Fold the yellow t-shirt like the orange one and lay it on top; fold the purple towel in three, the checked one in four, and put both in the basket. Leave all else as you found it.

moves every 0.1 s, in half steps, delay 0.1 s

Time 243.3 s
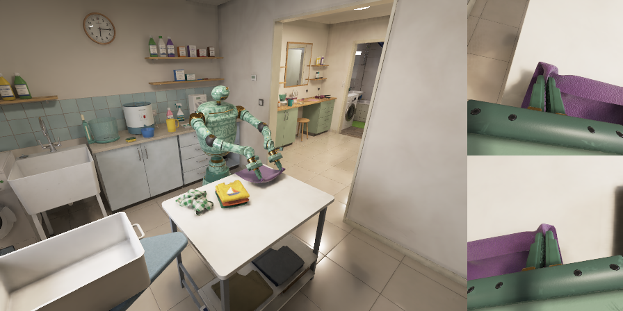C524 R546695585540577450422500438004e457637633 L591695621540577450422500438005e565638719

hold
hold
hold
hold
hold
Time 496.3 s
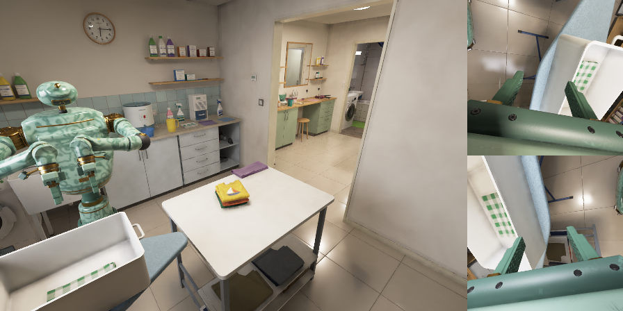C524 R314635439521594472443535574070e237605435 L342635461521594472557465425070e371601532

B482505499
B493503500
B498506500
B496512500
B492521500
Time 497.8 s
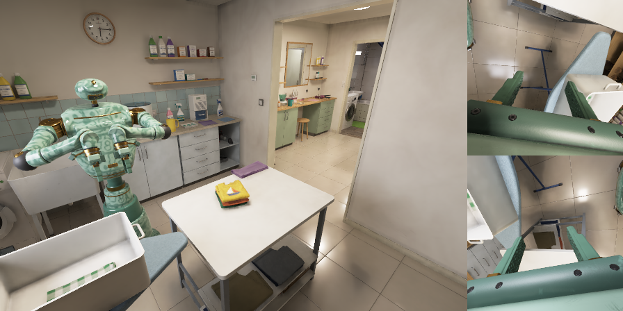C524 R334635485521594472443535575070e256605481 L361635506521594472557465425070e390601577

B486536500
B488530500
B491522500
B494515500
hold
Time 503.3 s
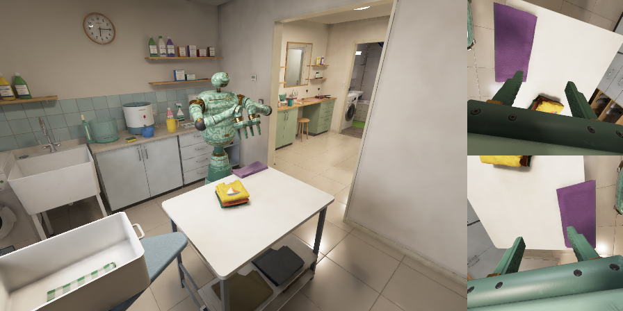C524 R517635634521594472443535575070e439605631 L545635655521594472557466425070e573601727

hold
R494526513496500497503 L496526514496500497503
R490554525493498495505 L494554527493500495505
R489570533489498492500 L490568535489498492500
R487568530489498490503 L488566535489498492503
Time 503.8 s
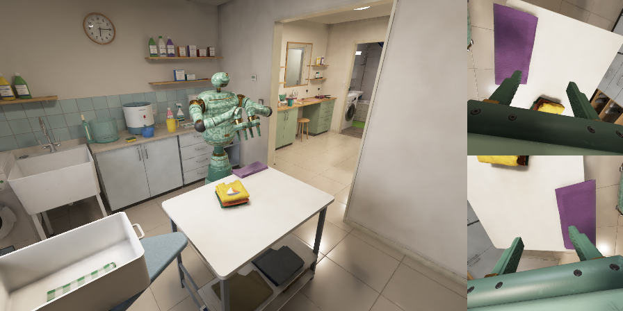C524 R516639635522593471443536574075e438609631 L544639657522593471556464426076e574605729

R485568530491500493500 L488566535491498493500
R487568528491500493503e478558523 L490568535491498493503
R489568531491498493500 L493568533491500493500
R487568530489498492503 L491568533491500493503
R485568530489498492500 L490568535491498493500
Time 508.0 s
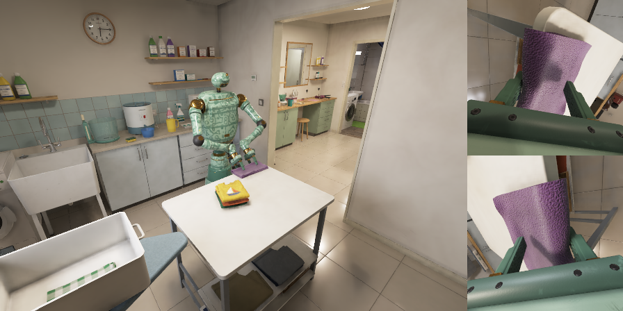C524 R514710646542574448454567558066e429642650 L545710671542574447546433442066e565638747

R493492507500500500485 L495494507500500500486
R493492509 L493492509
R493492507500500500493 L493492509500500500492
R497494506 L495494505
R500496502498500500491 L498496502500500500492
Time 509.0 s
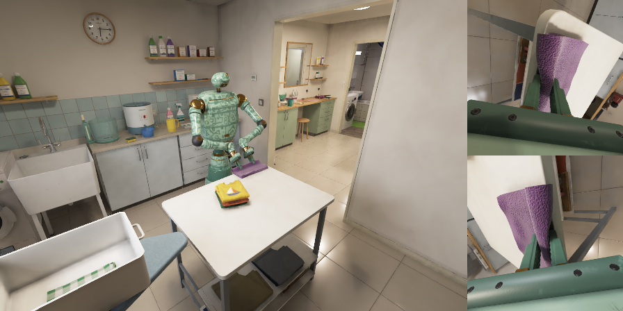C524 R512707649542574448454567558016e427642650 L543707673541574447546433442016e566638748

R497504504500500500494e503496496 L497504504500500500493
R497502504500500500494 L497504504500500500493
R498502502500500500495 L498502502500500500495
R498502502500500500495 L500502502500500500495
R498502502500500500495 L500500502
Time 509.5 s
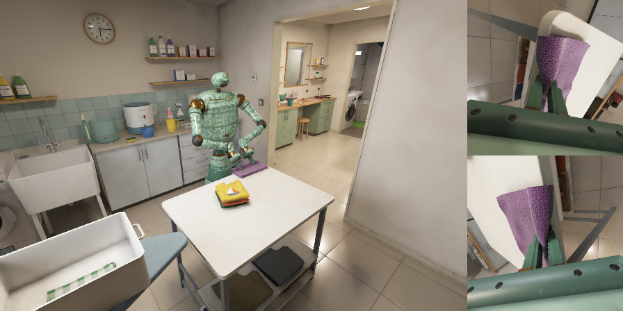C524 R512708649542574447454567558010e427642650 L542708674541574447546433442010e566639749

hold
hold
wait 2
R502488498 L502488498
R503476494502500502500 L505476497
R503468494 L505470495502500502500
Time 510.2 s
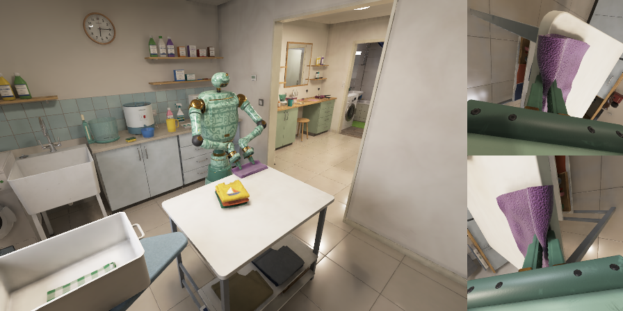C524 R512708649542574447454567558010e427642650 L542708674541574447546433442009e566639749

R505468495 L505468495
R505470495500500500500 L505468495
R503470492502500500500 L505468495502500500500e511484494
R505462493504500503500 L505462493504500503500e514478490
R506456491505500505500 L505456493505500505500
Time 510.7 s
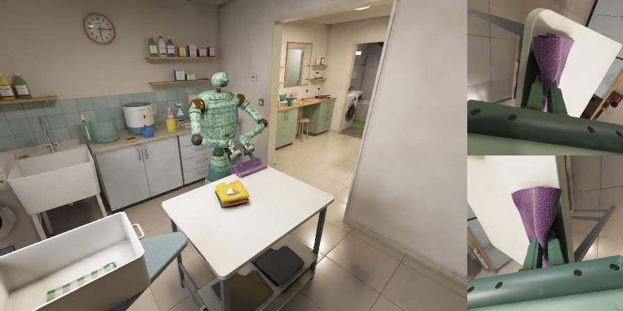C524 R513700648541575449453566559010e427640647 L543699672540575448546434441009e569636748

R507452493505502505500 L507452491505500505500
R507450493505502505500 L507452493507500505500
R507452493505500505500 L507452491507498505500
R506452491507500505500e509474481 L507452493505500505500
R503448492505500505500e509474481 L505448495506500503500
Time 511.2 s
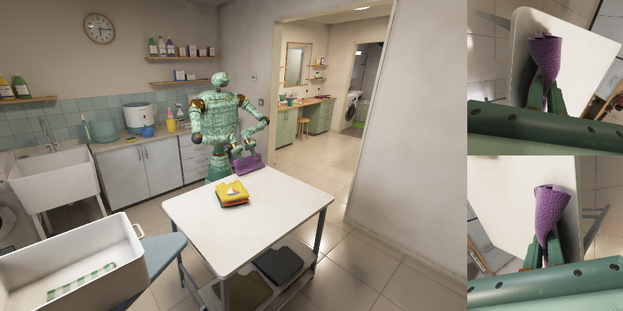C524 R515687646538580452451561562010e428635644 L545687670537580453549440437009e573630747

R503444496505500505500e509476483 L503444496506500503500
R500444498505500505500e508478485 L502444498505500505500
R500444498505500505500 L502444500505500505500
R502444498 L502444500505498505500
R502442498504502503500 L502442498506498503500
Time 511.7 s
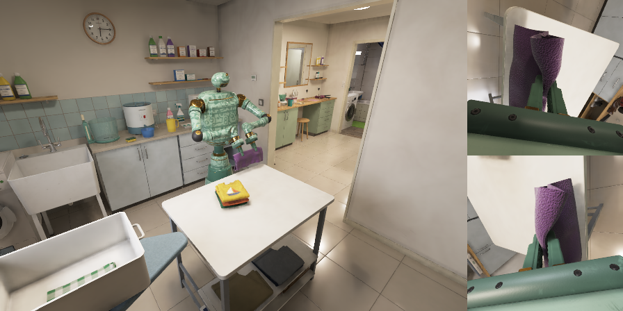C524 R515673645534583457448555565010e431629639 L546673669534583456551445434009e576623745

R500432500504502503500 L500434500504500503500e513458484
R498422500504500503500 L500422500504500503500
R498416502504500503500 L500416502504500503500
R498416502 L498416502504500503500
R500416502502500502500 L498416502504500503500
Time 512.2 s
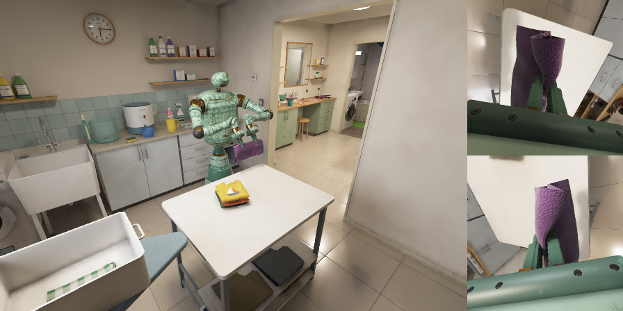C524 R515655644533585460447552567010e434621635 L546655669532586459553448433009e580612741

R500416502504500503500 L500416502
R500414502504500503500 L500416502504500503500
R498416502 L500416502
R498416502502502502500 L498416502504500503500
R498416502504502503500 L498416502
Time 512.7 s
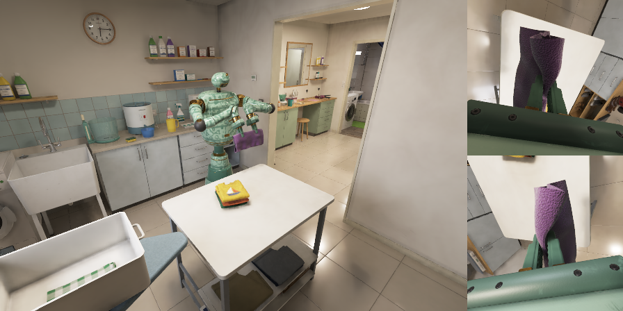C524 R515633645531587461446550568010e439604630 L546633669530587461554451432009e582596737

R500414502504500503500 L500416502504500503500
R500420502 L500420502
R500450502502500502500 L498450502e495466495
R498480502 L498482502
R498498500500500500500
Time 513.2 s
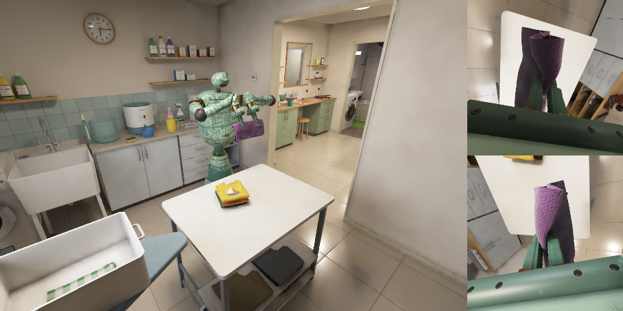C524 R515614645529588463445547569010e441586629 L546614669529588463554453431009e582581736

L500500500
R500500500
L500498502
hold
hold
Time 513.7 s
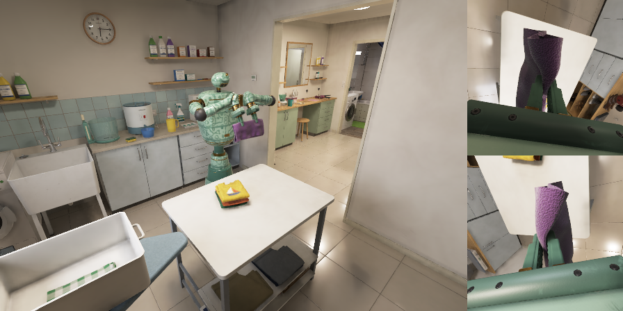C524 R515614645529588463445547569010e441586629 L546614669529588463554453431009e582581736

hold
hold
hold
hold
hold
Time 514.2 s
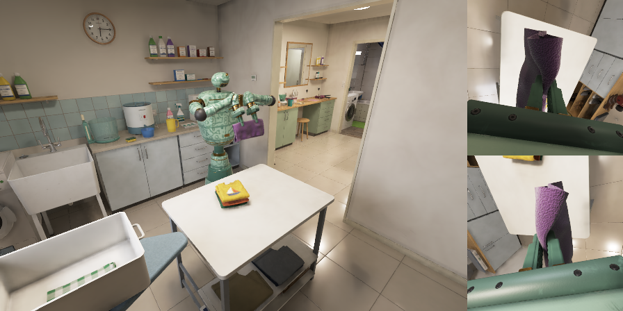C524 R515614645529588463445547569010e441586629 L546614669529588463554453431009e582581736

hold
hold
hold
hold
B500497500
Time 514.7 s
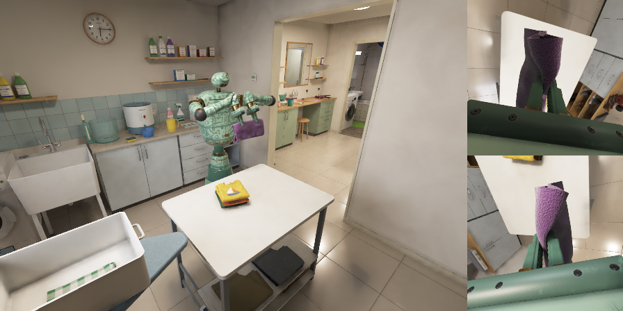C524 R515614645529588463445547569010e441586629 L546614669529588463554453431009e582581736

B500492500
B500488500
B500484500
B500480500
B500476501
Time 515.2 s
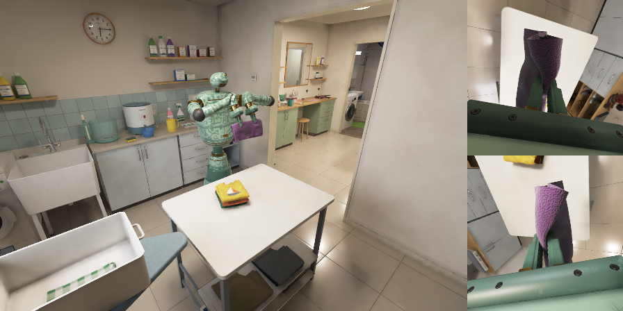C524 R512614643529588463445547569010e437586626 L543614667529588463554453431009e578581733

B500473501
B500470500
B500466500
B500462501
B501459501
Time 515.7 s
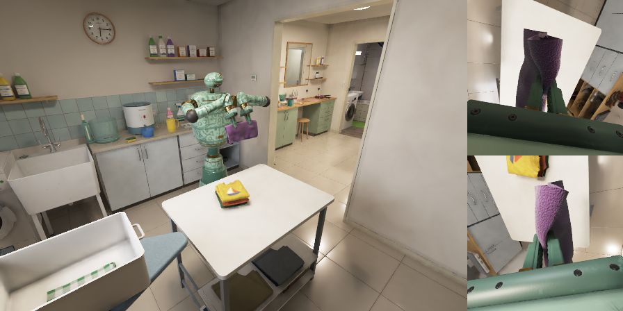C524 R500614633529588463445547569010e426586617 L531614658529588463554453431009e567581724

B501456500
B500453500
B500450501
B500448501
B500446501
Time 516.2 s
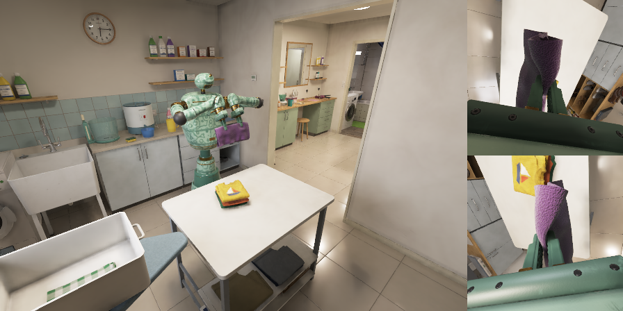C524 R484614621529588463445547569010e407586603 L514614645529588463555453431009e548581710

B500443501
B501442501
B501440500
B500439500
B500438501
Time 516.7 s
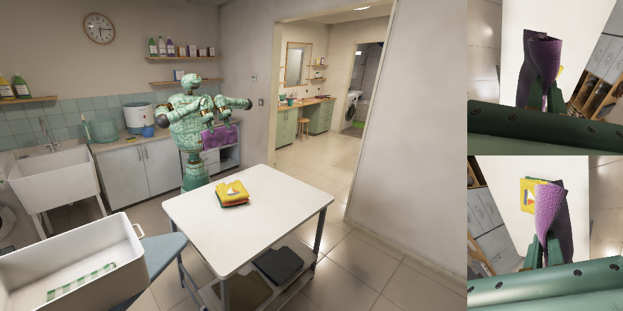C524 R461614603529588463445547569010e384586584 L491614627529588463555453431009e524581692

B500436501
B500435501
B500435501
B501435501
B501436501
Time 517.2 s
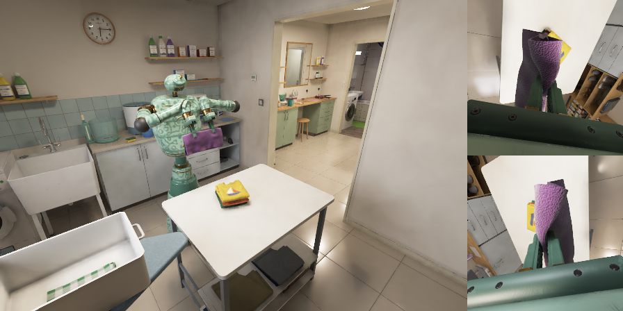C524 R432614580530588463445547569010e358586564 L463614605530588463555453431009e498581672

B500435501
B500436501
B500436500
B500438500
B500440501
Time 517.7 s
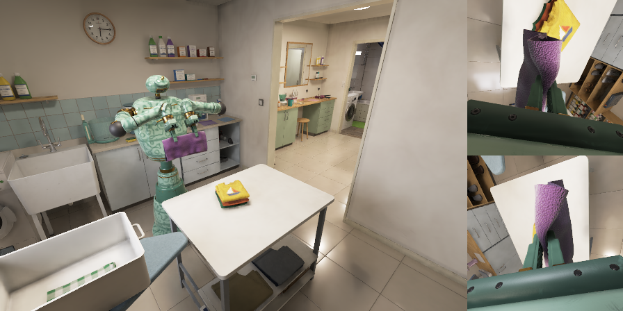C524 R406614560530588464444547568010e332586543 L436614584530588463555453431009e472581651

B501441501
B501442501
B500444501
B500447501
B500449500
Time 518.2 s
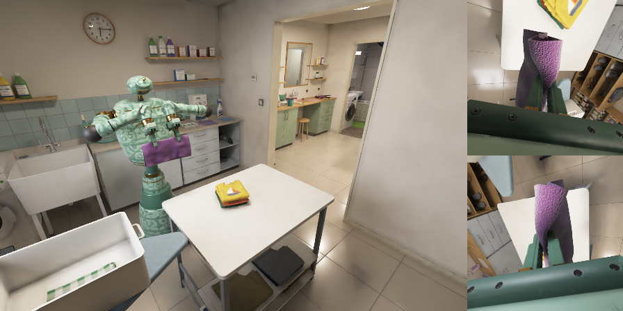C524 R382614541530588464444547568010e308586523 L412614565530588463555453431009e448581633

B500452500
B500455501
B501457501
B501460501
B500464500
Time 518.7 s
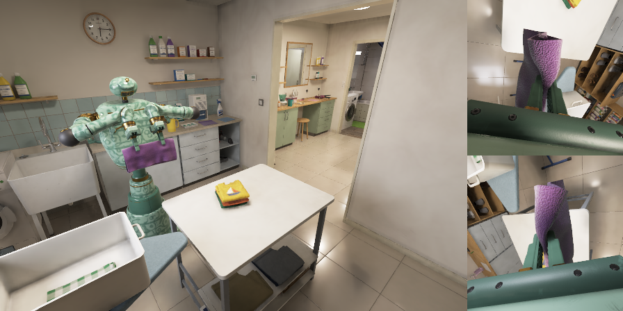C524 R365614527530588464444547568010e289586508 L395614551530588463555453431009e428581617

B500467500
B500471500
B500474501
B500478500
B500482500
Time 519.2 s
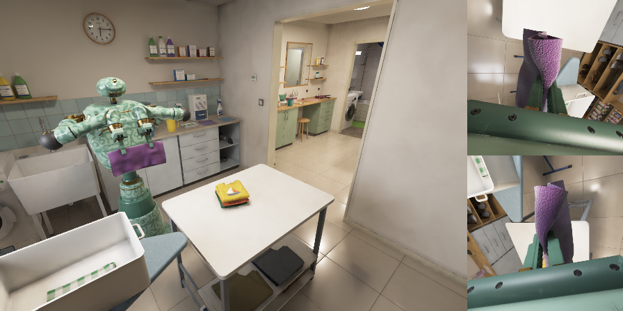C524 R351614516530588464444547568010e276586497 L381614540530588463555453432009e415581607

B500486500
B500490500
B500494500
B500496500
B503492500
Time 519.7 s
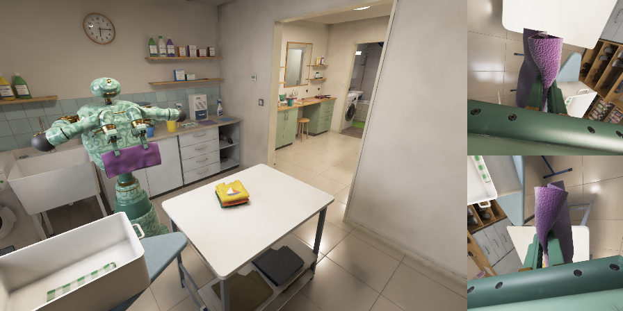C524 R345614511530588464444547568010e271586493 L375614535530588463555453432009e410581603

B507483500
B512470500
L495500493502498500500 B516459500
B519450500
B522444500
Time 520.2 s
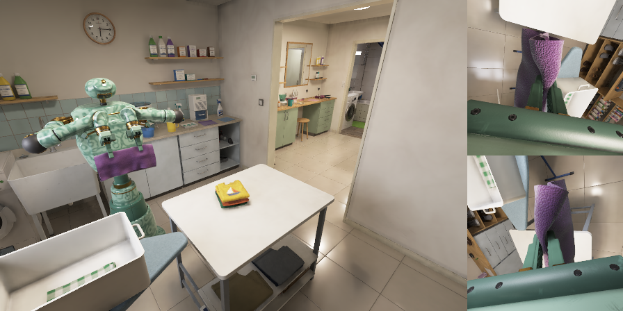C524 R339614501530588463444547568010e265586483 L369614525530588463556453432009e403581592

B524439501
B524439501
B523440500
B521444499
B519451500
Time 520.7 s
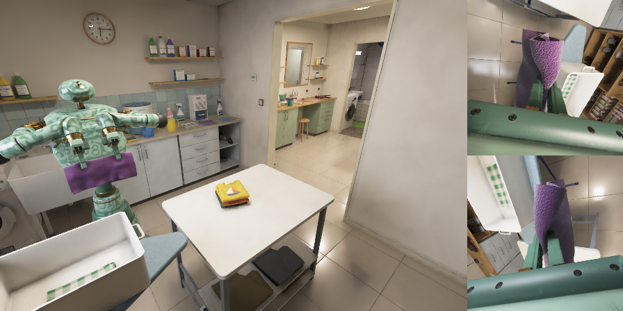C524 R322614471530588464444547568010e248586454 L352614496530588464556453432009e387581564

B516460500
B511471500
B506483500
hold
B502499500
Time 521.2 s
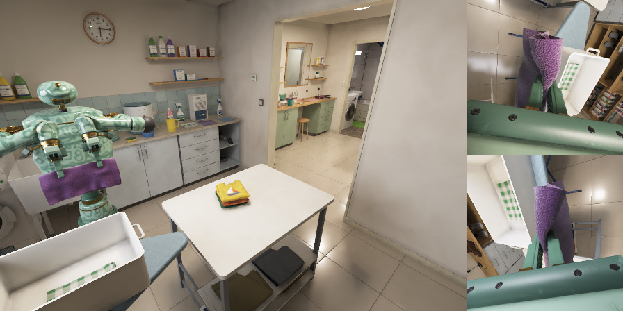C524 R312614454530588464444547568010e238586437 L342614479530588464556453432009e376580546

B504499500
B507498500
B510497500
B512497500
B514496500
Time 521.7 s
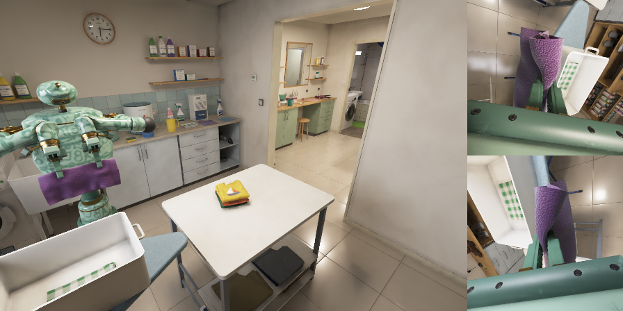C524 R312614452530588464444547568010e239586434 L342614477530588464556453432009e377581544

B516495500
B519495500
B520495500
B522494500
B524493500
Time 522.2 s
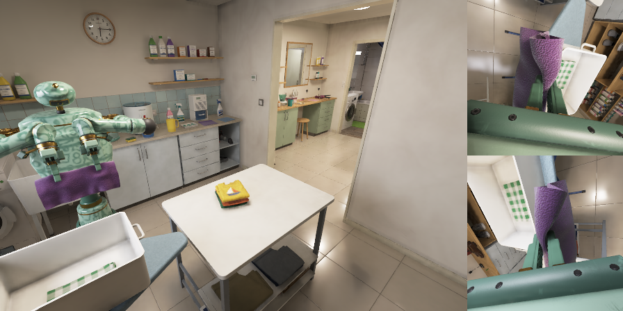C524 R316614444530588464444547568010e242586426 L346614469530588464556453432009e381581535

B525493500
B526493500
L500500500 B527492500
B528492500
B528492500
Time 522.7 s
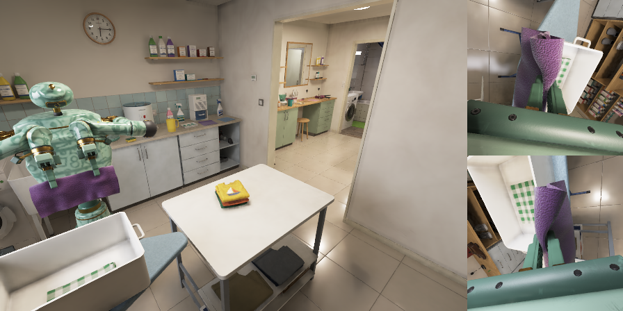C524 R321614432530588464444547568010e248586413 L351614457530588464556453432009e386581523

B529492500
B529492500
B528492501
B528492501
B528492500
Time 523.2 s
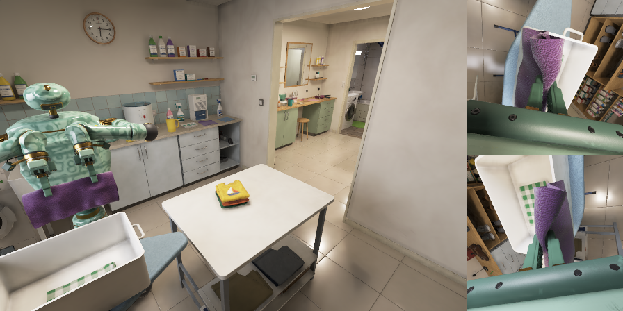C524 R328614416530588464444547568010e254586399 L358614441530588464556453432009e392581508

B527493500
B525493500
B524493500
B522494500
B521495500
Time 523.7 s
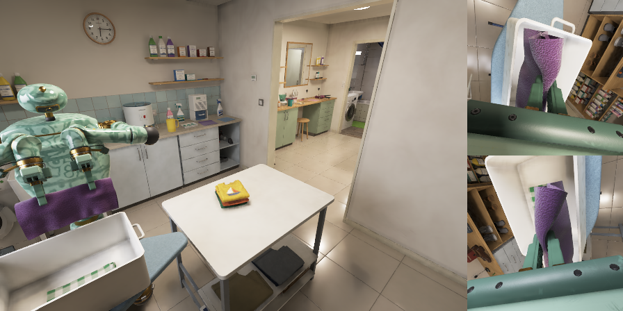C524 R333614404530588464444547568010e259586385 L363614429530588464556453432009e398581495

B519495500
B517495500
B514495500
B512496500
B510497500
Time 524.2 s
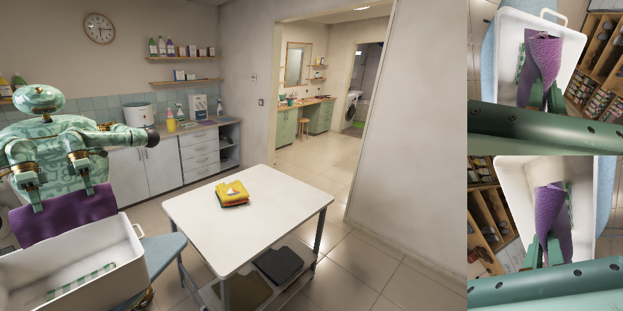C524 R337614394530588464444547568010e263586376 L367614419530588464556453432009e402581486

B508498500
B505499500
hold
hold
hold
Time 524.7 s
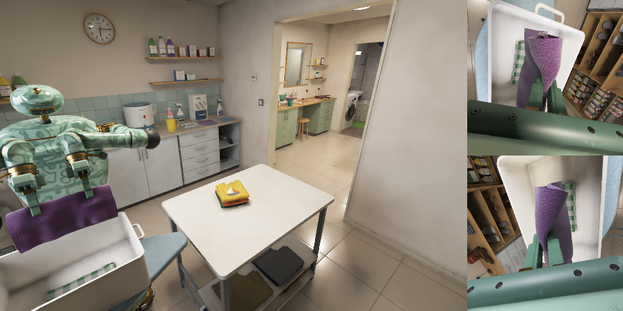C524 R339614391530588464444547568010e265586373 L369614415530588464556453432009e403581483

hold
R507508481 L509506479
R516514462500502500500 L518514460500502500500
R520518450 L522520451
R520518452500502500500 L522518451500502500500
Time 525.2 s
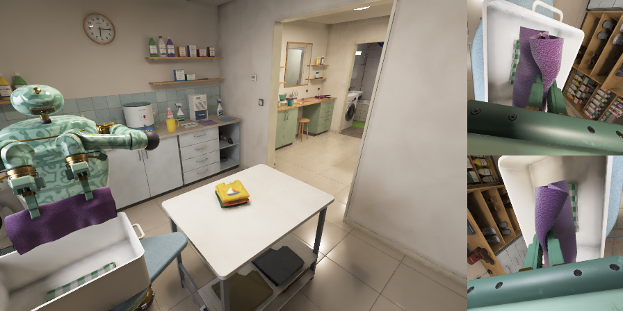C524 R340615387530588464444547568010e264589373 L370615412530588464556453432009e402583481

R517516454 L522516451
R517516454498502500500e505534505 L522516451498502500500e483536479
R520516452 L522518451498504500500
R519520454498504500500 L524520453
R518526460 L523528459
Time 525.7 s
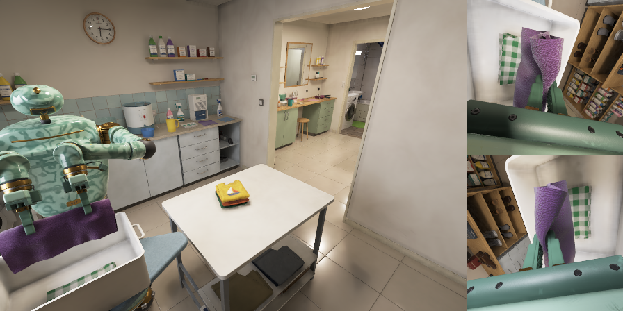C524 R345620374529589464445546569010e266597374 L376620399529589463555454430009e398591476

R517536466500500500500 L519538467
R517542470 L519544471500500500500
R519544471 L519544471
R519544471 L521544471
R519544471500500500500 L521544471500500500500
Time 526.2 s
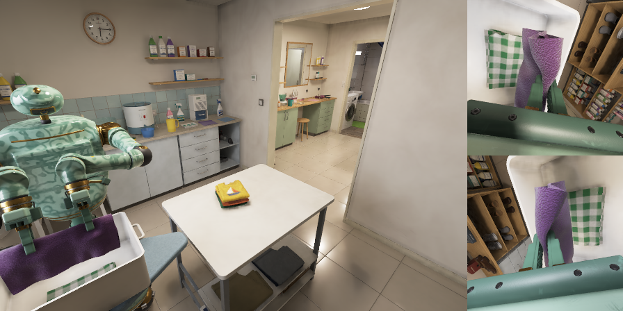C524 R350629366528589464445546570010e268604376 L380628390528589463555454430009e394598472

R517542470 L519544471
R517540472500500500500 L518544473
R513540482 L513542482502500500500
R507538491 L509540491
R505536497500500500500 L505538495
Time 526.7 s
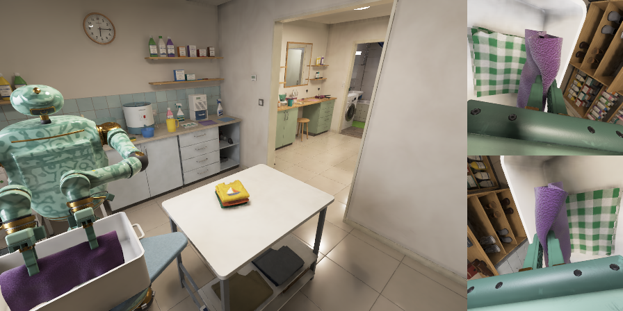C524 R355640358527589464445545571010e270610379 L385640382528589464555455430009e390604469

R503536496502500500500 L505538497
R503536494 L505536497
R503538494 L505538497
R503538494500500500500 L505538497502500500500
R503536496 L503536496
